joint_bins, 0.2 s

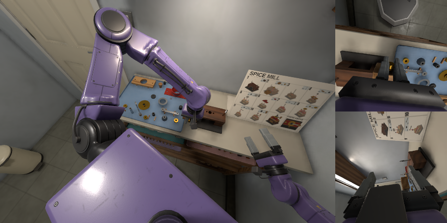R joints 102 72 39 124 96 -41 -93, 490 -147 179, 67 74 0, 0 0 -100, 94. L joints 127 35 45 125 -57 -67 114, 388 132 121, -1 1 -100, -36 93 1, 17. Torso joints 811. Base. Head 40 58. Camera 103 44 662, 41 34 -85, 64 -77 0

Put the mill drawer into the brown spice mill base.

127 128 128 128 129 128 128 255 119 95 144 106 140 128 141 0 129 128 128 128 128 128
